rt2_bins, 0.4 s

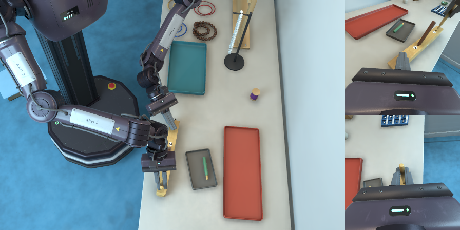R 694 -108 98, 53 -28 -80, -61 -78 -13, 11. L 536 83 49, 87 -12 -48, -14 -99 0, 0. Camera 949 -371 1334, -31 34 -89, 66 75 5

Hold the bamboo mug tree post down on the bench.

0 126 131 121 128 128 128 255 128 128 128 128 128 128 255
